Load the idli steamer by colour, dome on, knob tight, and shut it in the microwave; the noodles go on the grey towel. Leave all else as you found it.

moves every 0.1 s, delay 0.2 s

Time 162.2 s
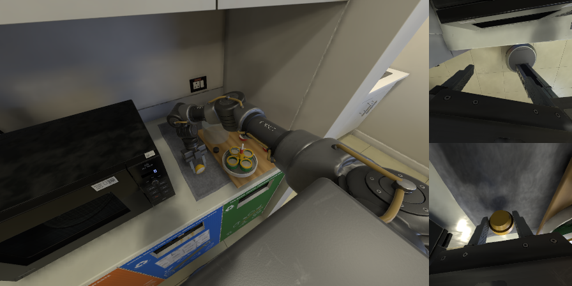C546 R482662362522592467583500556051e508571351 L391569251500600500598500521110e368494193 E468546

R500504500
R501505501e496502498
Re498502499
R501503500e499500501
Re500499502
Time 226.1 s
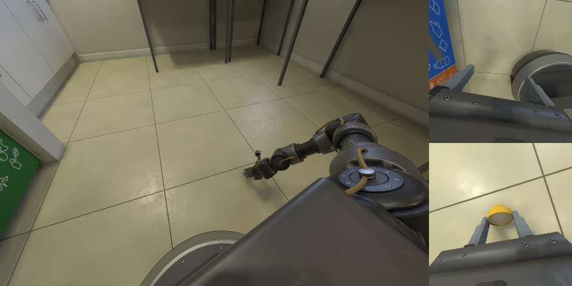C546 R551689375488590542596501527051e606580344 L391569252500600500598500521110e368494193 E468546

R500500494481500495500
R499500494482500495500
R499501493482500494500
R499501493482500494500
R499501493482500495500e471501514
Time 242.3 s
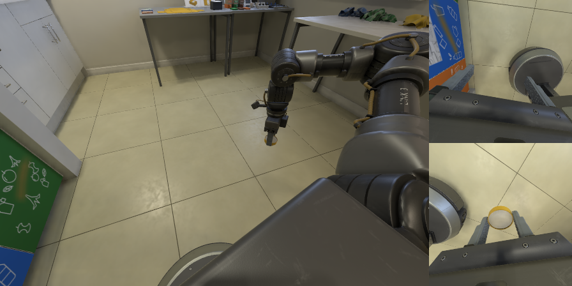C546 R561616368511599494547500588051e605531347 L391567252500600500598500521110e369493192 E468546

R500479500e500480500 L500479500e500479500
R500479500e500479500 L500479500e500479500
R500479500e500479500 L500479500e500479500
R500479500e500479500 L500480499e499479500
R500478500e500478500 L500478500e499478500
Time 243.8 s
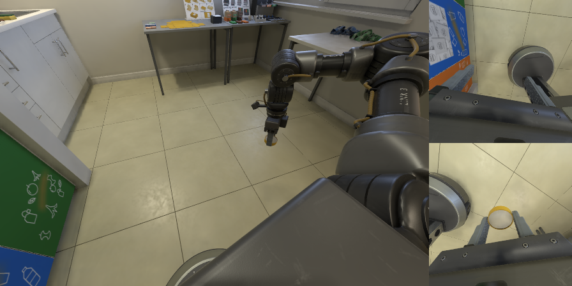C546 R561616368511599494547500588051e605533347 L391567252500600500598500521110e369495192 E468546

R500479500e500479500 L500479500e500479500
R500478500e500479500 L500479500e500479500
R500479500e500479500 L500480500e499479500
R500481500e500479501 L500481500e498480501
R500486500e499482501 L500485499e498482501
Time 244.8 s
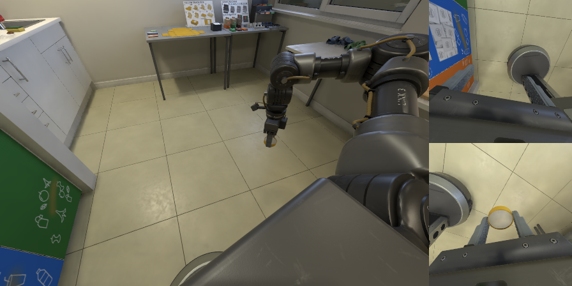C546 R561618368511599494547500588051e605532347 L391569252500600500598500520110e368494193 E468546

hold
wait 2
R500498500 L500498500
R500495500e500496500 L500496500e500496500
R500492499e500493500 L500493500e500492500
R500489499e500489500 L500489500e500489501
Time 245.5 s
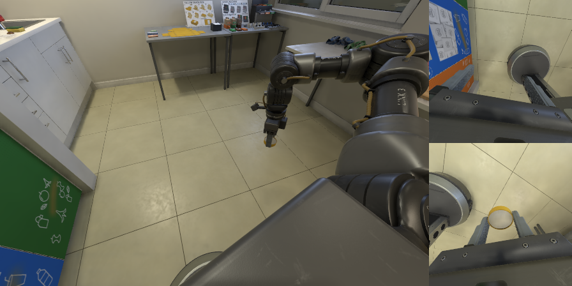C546 R561618368511599494547500588051e605532347 L391569251500600500598500521110e368494193 E468546

R500486500e500486500 L500486500e500486500
R500482500e500482500 L500482500e500482500
R500479500e500479500 L500479500e500479500
R500476500e500477500 L500476500e500477500
R500473500e500475499 L500473500e501476499
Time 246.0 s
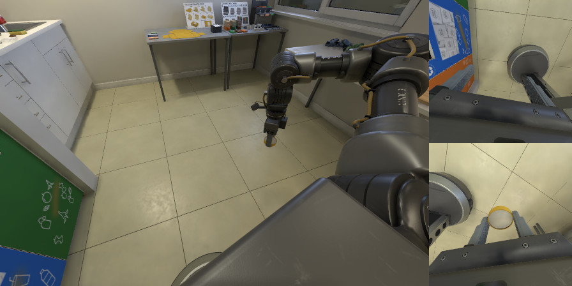C546 R561618368511599494547500588051e605531347 L391569251500600500598500521110e368493193 E468546

R500473500e501476499 L500474500e502476499
R500474500e501477499 L500475500e501477499
R500477500e500478500 L500477500e500478500
R500479500e500478500 L500479500e500479500
R500479500e500479500 L500479500e500479500
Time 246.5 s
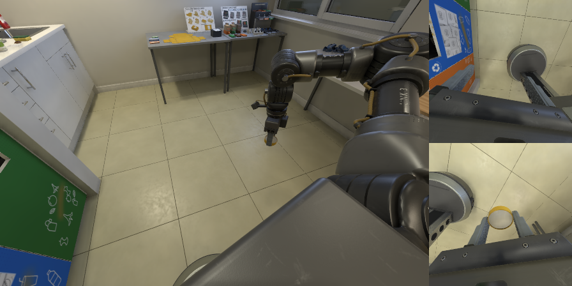C546 R561616368511599494547500588051e605530347 L391567252500600500598500521110e369492192 E468546

R500479500e500479500 L500480500e500479500
R500478499e500479500 L500478500e500478500
R500478499e500479500 L500479499e500478500
R500477500e500478500 L500477500e500478500
R500479500e500478500 L500479500e500479500
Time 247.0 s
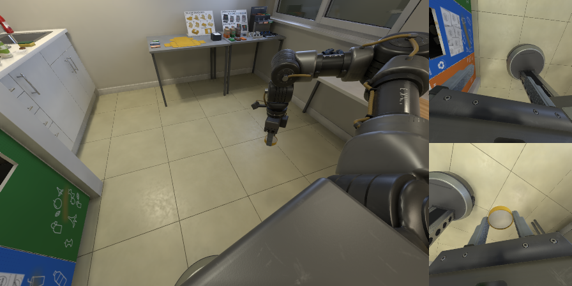C546 R561616368511599494547500588051e605530347 L391567252500600500598500521110e369492192 E468546

R500479500e500478500 L500479500e500479500
R500479500e500479500 L500479500e500479500
R500479500e500480500 L500479500e500479500
R500479500e500480500 L500479500e500479500
R500479500e500479500 L500479500e500479500
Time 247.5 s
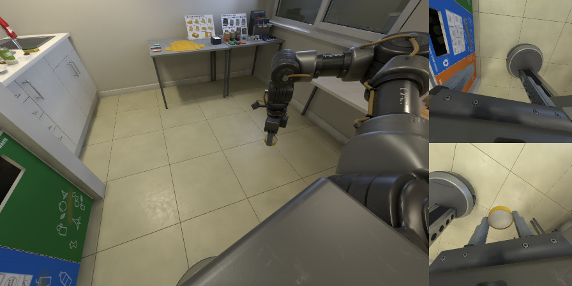C546 R561616368511599494547500588051e605530347 L391567252500600500598500521110e369492192 E468546

R500478500e500479500 L500479500e500479500
R500478500e500479500 L500479499e500479500
R499478500e500478500 L500479499e499479500
R500478499e500478500 L500478500e500478500
R500478500e500478500 L500477500e500478500
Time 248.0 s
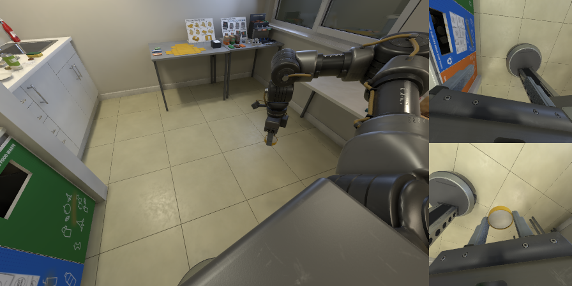C546 R561616368511599494547500588051e605530347 L391567251500600500598500521110e369492192 E468546

R500479500e500479500 L500478500e500478500
R500479500e500478500 L500479500e499479500
R500477500e500478500 L500478500e500478500
R500478500e500478500 L500479500e500478500
R500478500e500479500 L500479500e500478500
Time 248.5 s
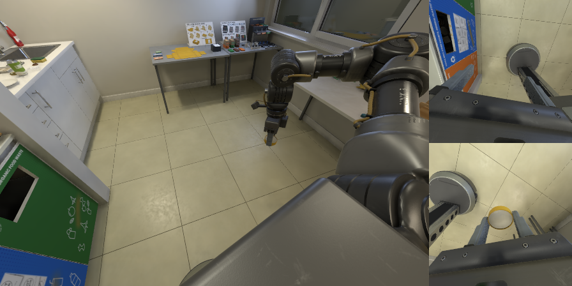C546 R561616368511599494547500588051e605530347 L391567252500600500598500521110e369492192 E468546

R500478499e500478500 L500478499e500479500
R500478500e500478500 L500477500e500478500
R500479500e500478500 L500478500e500478500
R500478500e500478500 L500479500e500478500
R500477500e500478500 L500478500e500478500
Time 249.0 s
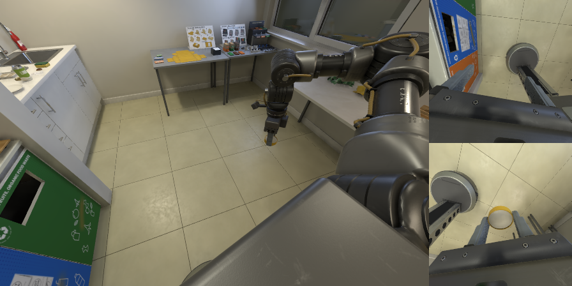C546 R561616368511599494547500588051e605531347 L391567252500600500598500521110e369493193 E468546

R500477500e500478500 L500478500e500478500
R500478499e500479500 L500478499e500478500
R500478499e500478500 L500478499e500478500
R500477500e500477500 L500477500e500477500
R500479500e500478500 L500479500e499479501
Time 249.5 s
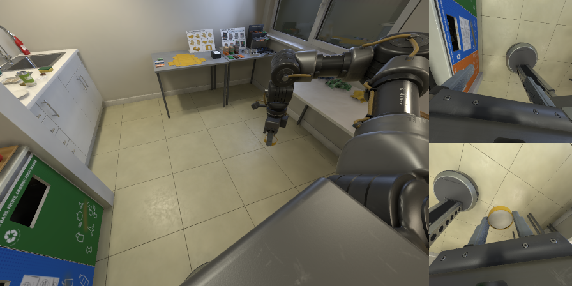C546 R561616368511599494547500588051e605530347 L391567251500600500598500521110e369492192 E468546

R500482500e499479501 L500482500e498480501
R500485500e499481501 L500485500e498482501
R500488500e500486501 L500489500e499486501
R500492500e500492500 L500492499e500491500
R500496500 L500496499
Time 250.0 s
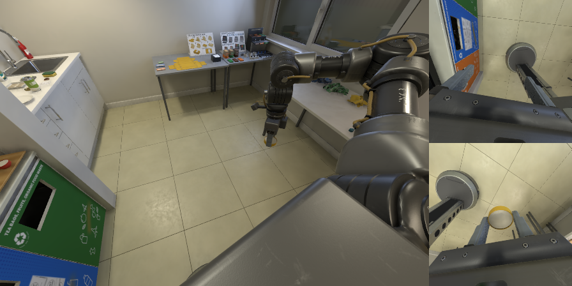C546 R561618368511599494547500588051e605532347 L391569252500600500598500520110e368494193 E468546

hold
hold
hold
B501500501
B504500505
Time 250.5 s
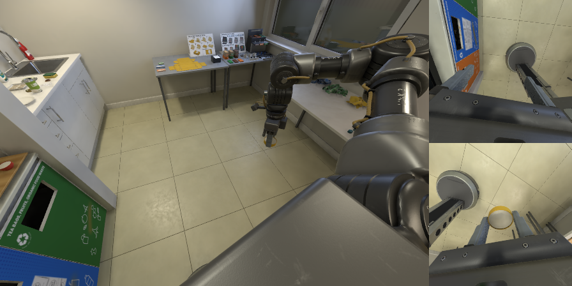C546 R561618368511599494547500588051e605532347 L391569251500600500598500521110e368494193 E468546

B509500512
B515500521
B521501529
R497500502 B528501537
L497501501 B533501543
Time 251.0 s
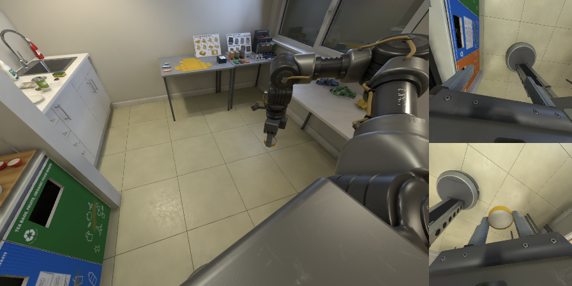C546 R560618368511599495547500588051e604532348 L391568252500600500598500521110e367494193 E468546

B538502550
R498500500 B542502558
R498499500 L499500499 B547503563
B551503567
B554504572
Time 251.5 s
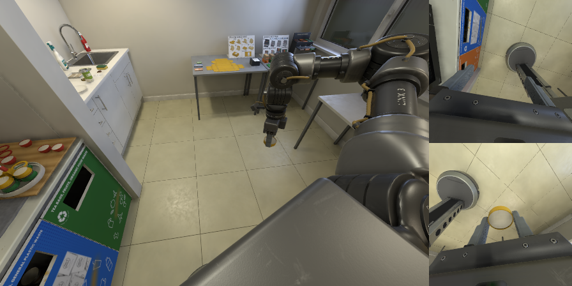C546 R560618368511599494547500588051e608532343 L391568251500600500598500521110e368494194 E468546

B557504576
B559505579
L499500498 B563505583
R498499499 B564505584
B564505583
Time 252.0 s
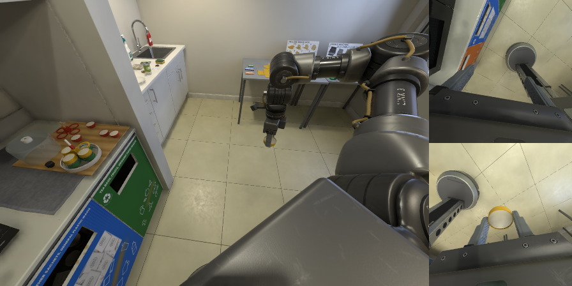C546 R560618368511599494547500588051e604532347 L391568251500600500598500521110e368494192 E468546

B565506587
B563505585
B562505582
B561505580
B560505580
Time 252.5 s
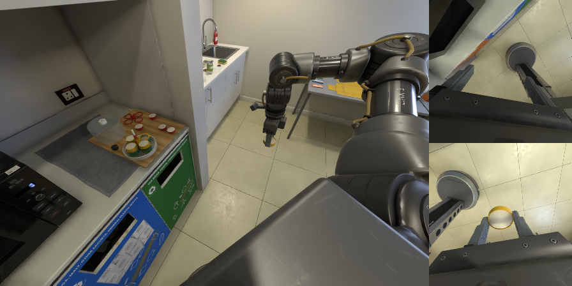C546 R560618368511599494547500588051e610532341 L391569251500600500598500521110e369494193 E468546

B557505575
B554504570
B551504567
B546504560
B541503554
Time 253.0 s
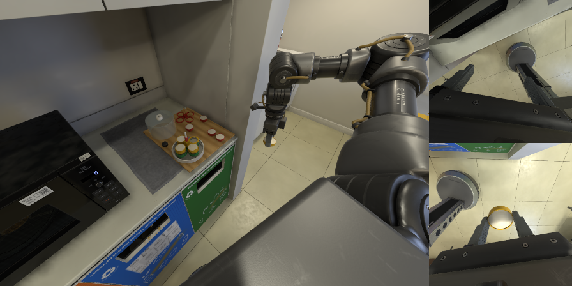C546 R560618368511599494547500588051e604532347 L391569251500600500598500521110e368494192 E468546

R502498497 B537503547
L501499499 B531502539
B526502532
B520502523
R502499498 B515501517
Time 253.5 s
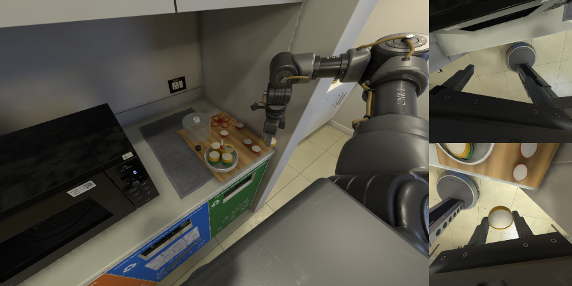C546 R561618368511599494547500588051e605532347 L391569251500600500598500521110e369494192 E468546

R503499497 L502499499 B509501509
hold
hold
hold
hold
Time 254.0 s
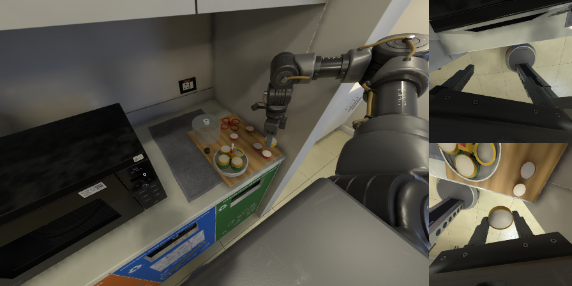C546 R561618368511599494547500588051e605532347 L391569252500600500598500520110e368494193 E468546

hold
hold
hold
R501500500
hold
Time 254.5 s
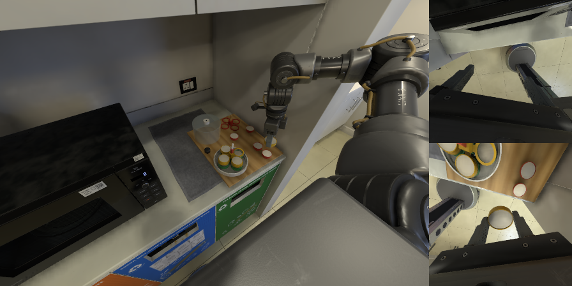C546 R561618368511599494547500588051e605532347 L391569252500600500598500521110e369494193 E468546

hold
R498502501500498500500 B500500500
R494504502500495500500
R490508504500491500500
R486511506500487500500
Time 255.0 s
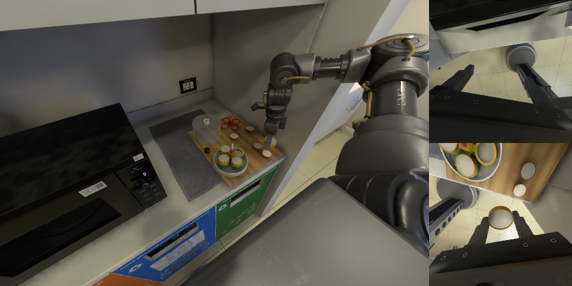C546 R559619368511599495543500590051e604532348 L391569252500600500598500521110e368494193 E468546

R483514508500484500500
R481515509500482500500
R480516510500481500500
R480517509500480501500
R480517509500481501500
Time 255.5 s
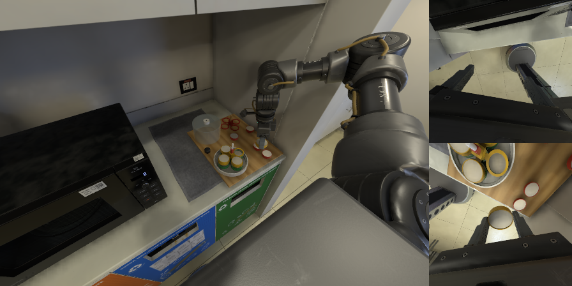C546 R550627373513599498514500599051e594533353 L391569252500600500598500521110e368494193 E468546

R481517509500481501500
R480517510501481500500e476503510
R480517509501481500500e476503509
R480516509500481500500
R480516509500481501500e482511507
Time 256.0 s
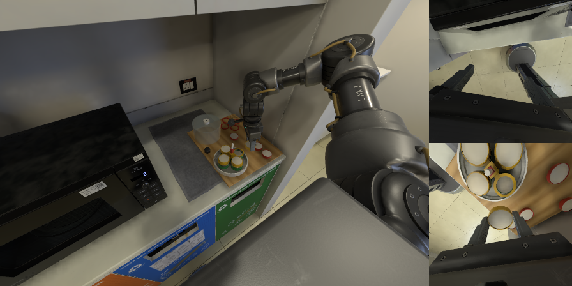C546 R541635377513599502483500599051e582535359 L391569252500600500598500521110e368494193 E468546

R481515508500482501500e486514506
R484513507500485500500e488512505
R489509506500489500500
R493506503500493500500
R497503501
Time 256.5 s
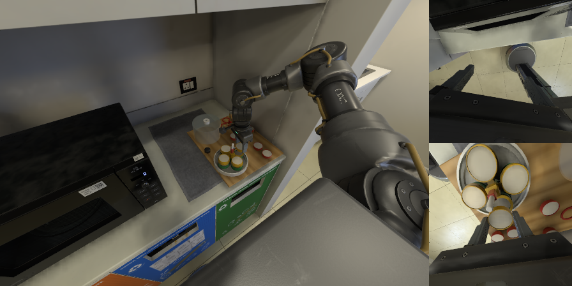C546 R532642381511599505455500589051e574540362 L391568252500600500598500521110e368494193 E468546

R499500500501499500500
R500499500
hold
hold
hold
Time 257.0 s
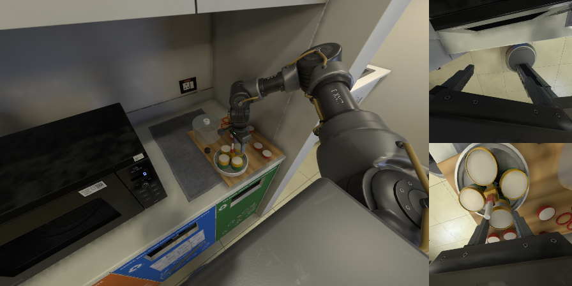C546 R532643381511599506453500588051e573541362 L391568252500600500598500521110e368494193 E468546

hold
R500503499
R499507499e501509501
R500510499e502512501
R500510500e501513501
R501509500
R500507500
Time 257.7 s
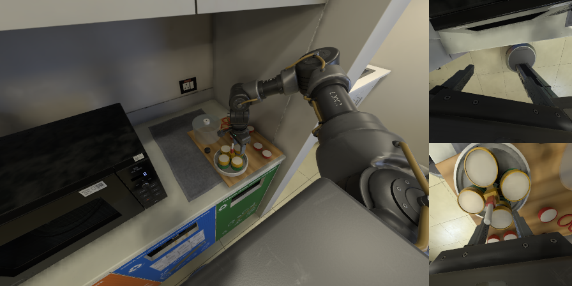C546 R532646381511599506453500588051e573545362 L391569252500600500598500521110e368494193 E468546

R500506499
R500504499
R500503500
hold
R500501500
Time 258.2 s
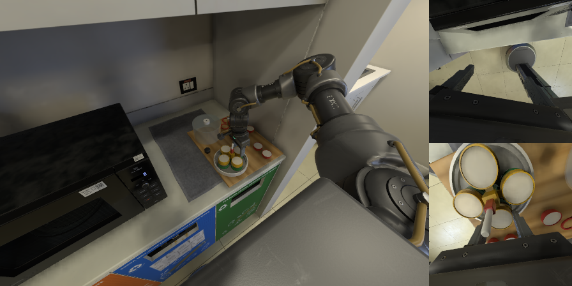C546 R532649381511599506454500589051e573547363 L391569252500600500598500521110e368494193 E468546

hold
hold
hold
R500500500499500500511
hold
hold
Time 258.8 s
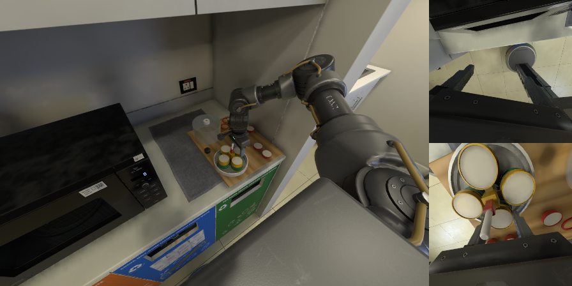C546 R532650381511599505453500589061e573548363 L391569252500600500598500521110e368494193 E468546

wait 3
R500495500
R500489500501501501476
R499476500501503502500
R499464499501506504500
R498452500501510506500
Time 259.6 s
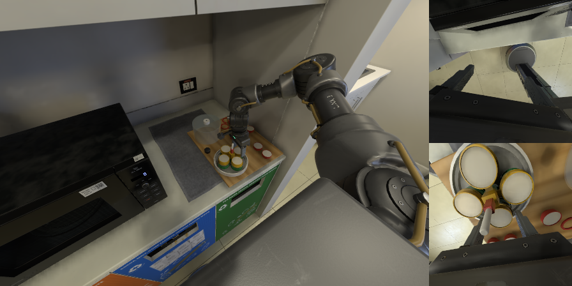C546 R532645381510599506455499589048e575545362 L391569252500600500598500521110e368494193 E468546

R499447500502514508500
R498446504503516510500
R499452510503517510500e522480488
R498463524502517510500
R498477537502517510500
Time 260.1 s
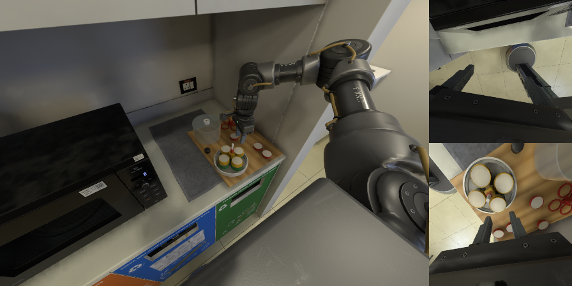C546 R531619383497599510478490597038e587534357 L391569252500600500598500521110e368494193 E468546

R498489550502517511500
R499497557503517510500
R499500561503517510500
R499500561503517510500
R499499561504517511500
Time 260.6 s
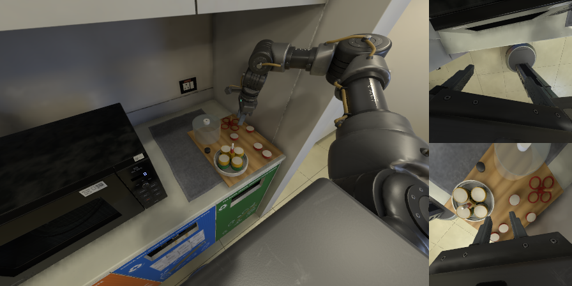C546 R530613404484598515507486599038e587535357 L391569252500600500598500521110e368494193 E468546

R499499560504517510500
R499500560504517510500
R499502560504517510500
R499510553504517511500
R499520542504517510500
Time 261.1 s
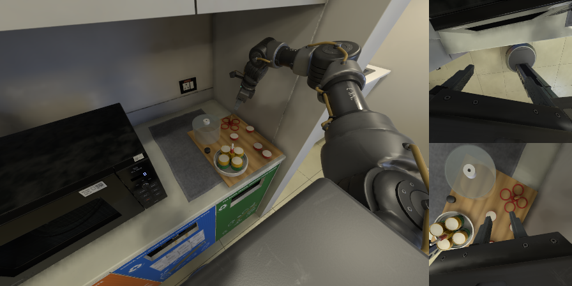C546 R530613438472592528542486590038e573541362 L391569252500600500598500521110e368494193 E468546

R500534527503517510500
R499546515503518510500
R500555507504518511500
R500558503504517511500
R501556502503516510500
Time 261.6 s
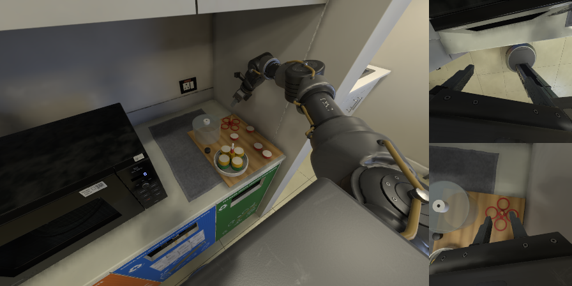C546 R530627451467585540566491574038e570557363 L391569252500600500598500521110e369494193 E468546

R499549501503514509500
R498537500502511506500
R498523499502507504500
R499511499501503502500
hold
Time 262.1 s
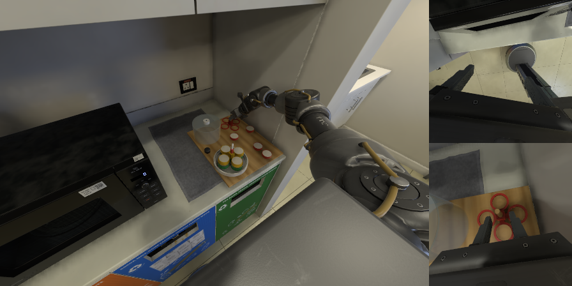C546 R529652452466578552583500555038e572573360 L391569252500600500598500521110e368494193 E468546

hold
hold
hold
hold
hold
R499502501
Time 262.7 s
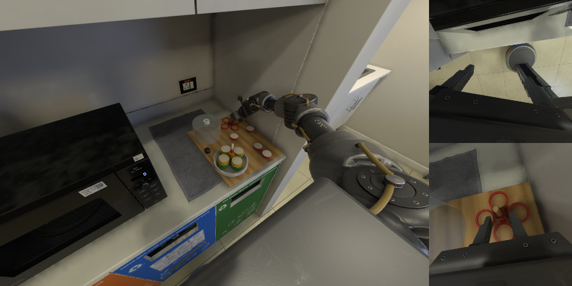C546 R530653452466578553584500555038e573574360 L391569252500600500598500521110e368494193 E468546

R498504502
R496509504
R496512506
R495514507
R495513508
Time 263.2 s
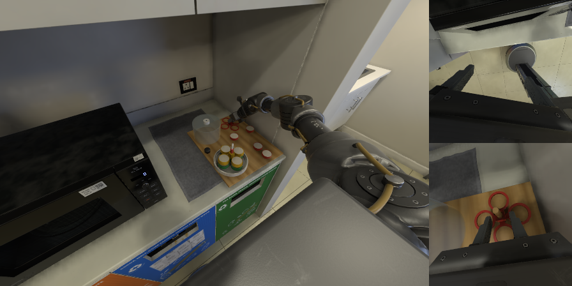C546 R528656453466578553584500555038e567577361 L391569252500600500598500521110e368494193 E468546

R496510506
R497506504
R499502502
hold
hold
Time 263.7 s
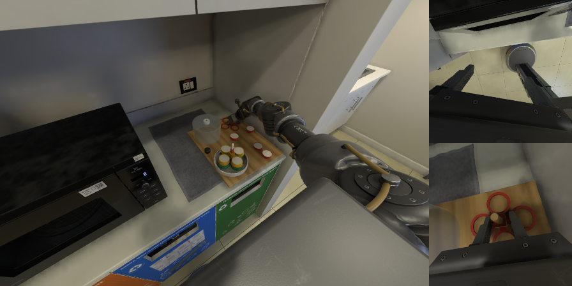C546 R526660456466578553584500555038e554582360 L391569252500600500598500521110e369494193 E468546

R500500500500500500462
R500500500
hold
hold
hold
hold
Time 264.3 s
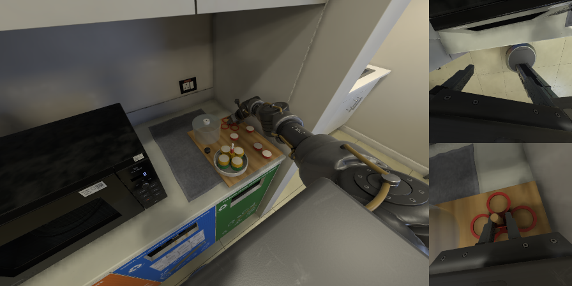C546 R526661456466578553584500555022e554582360 L391569252500600500598500521110e368494193 E468546

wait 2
R500496500
R500492500
R501484500
R500477499
R501470500
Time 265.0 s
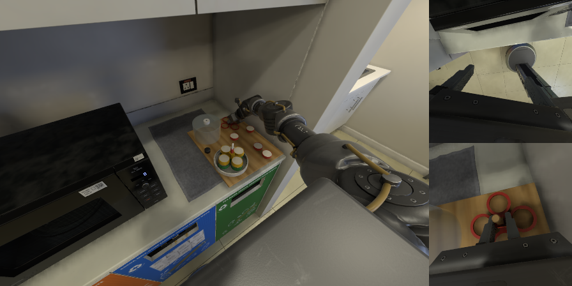C546 R526657456466578553584500555022e558579361 L391569252500600500598500521110e368494193 E468546

R500466500
R500463499
R500461498
R500460493
R499463485
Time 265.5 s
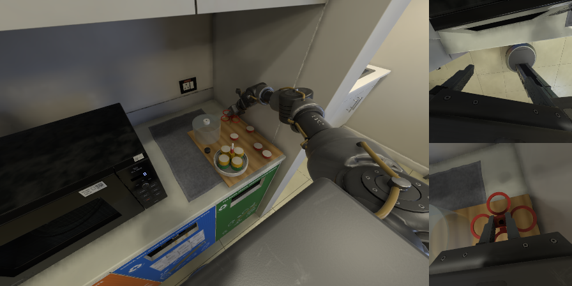C546 R527640456466578553584500554022e570567362 L391569252500600500598500521110e368494193 E468546

R498470472e539477491
R497477461
R497484452
R496487448
R495490446
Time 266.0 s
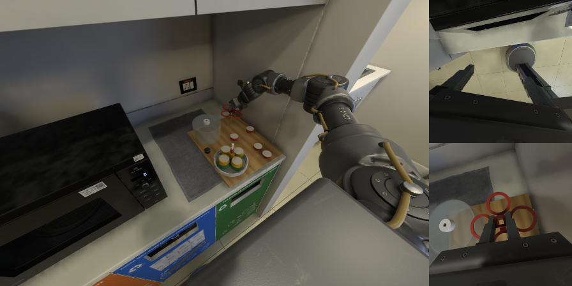C546 R525626441466578553584499554022e588558358 L391569252500600500598500521110e368494193 E468546

R495492446
R495495445
R495497446
R495500446
R496502445
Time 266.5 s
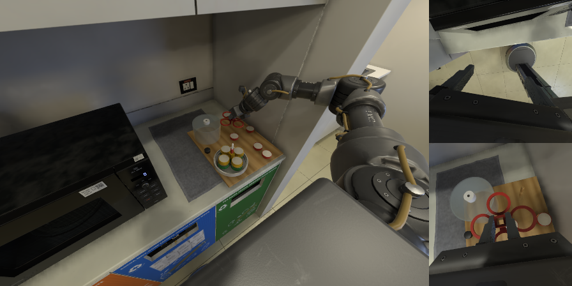C546 R523622411466577553584499554022e603556351 L391569252500600500598500521110e368494193 E468546

R495503444
R495503445
R495503450e498496501
R496503456e496498504
R497502469e494499504
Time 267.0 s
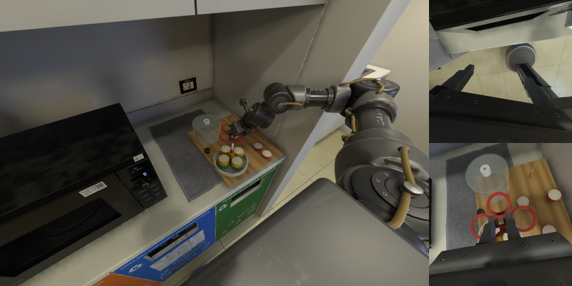C546 R521622386466577553584500555022e607556348 L391569252500600500598500521110e368494193 E468546

R497502480e494500504
R499502491e497499503
hold
hold
R500499500
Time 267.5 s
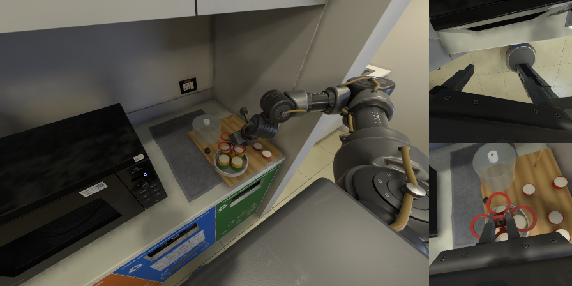C546 R521623376466578553584500555022e605555350 L391569252500600500598500521110e368494193 E468546

hold
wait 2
R499501500
R500502500
R500506499
R500510499
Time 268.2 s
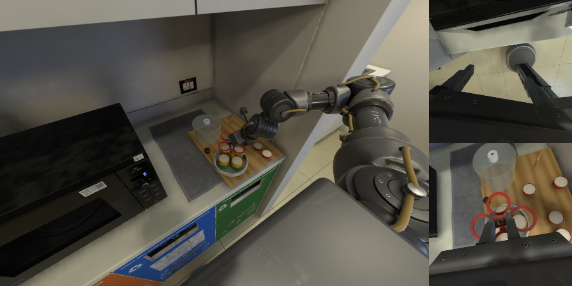C546 R521623377466578553584500555022e604555350 L391569252500600500598500521110e368494193 E468546

R500516500
R500519500
R501518500
R500516499
R500514500
